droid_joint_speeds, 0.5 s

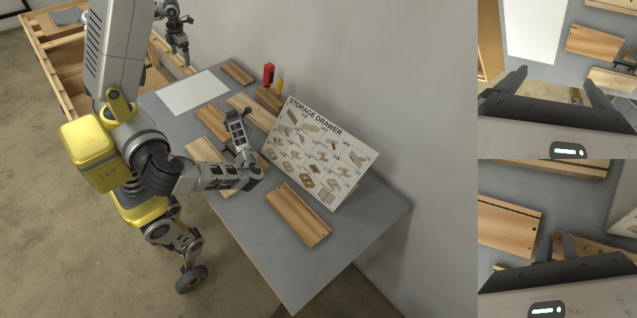R joints 55 14 -77 85 -139 73 -139, 492 20 54, 34 18 -92, 47 -88 1, 20. L joints 130 68 -122 98 -75 94 -154, 420 380 315, 0 0 -100, 0 -100 0, 110. Torso joints 471. Base. Camera -21 -645 1001, 36 48 -80, 80 -60 0

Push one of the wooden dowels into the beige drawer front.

[0.01, 0.00, 0.00, 0.01, 0.01, 0.01, 0.00, 1.00, 0.00, 0.00, 0.00, 0.00, 0.00, 0.00, 0.00, 0.00, 0.000, 0.000, 0.000, 0.000]
